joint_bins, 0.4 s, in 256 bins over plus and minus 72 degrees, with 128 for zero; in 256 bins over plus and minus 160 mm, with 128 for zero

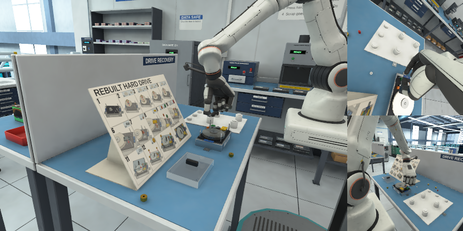R joints -31 23 109 -41 82 119, 486 182 77, 0 21 -98, -23 -95 -20, 4, tips 24 49 154, 26 86 157, 9 61 105, -14 57 94, -30 56 84. Torso joints 590. Base. Camera 218 1053 369, 45 -84 -31, -88 -48 4

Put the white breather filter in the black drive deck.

143 156 88 135 166 125 7 128 128 128 128 128 128 128 128 128 128 128 128 128 128 128 128 128 128 128
